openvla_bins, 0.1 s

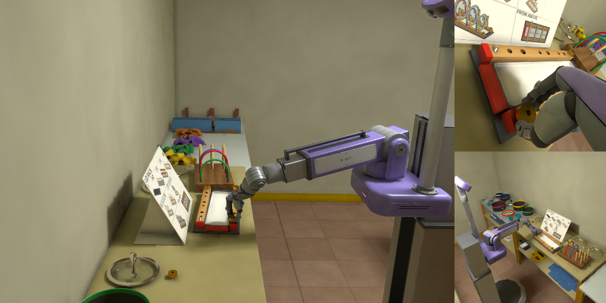R 25 262 1726, -2 96 29, -56 -25 79, 24, tips 15 27 122, 23 66 123, 6 67 123, -8 28 65, -17 32 57. Base. Camera 1659, 2 -96 -29

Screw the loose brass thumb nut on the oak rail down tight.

128 128 128 127 166 140 24 128 128 128 128 128 128 128 128 128 128 128 128 128 128 128 128 128 128
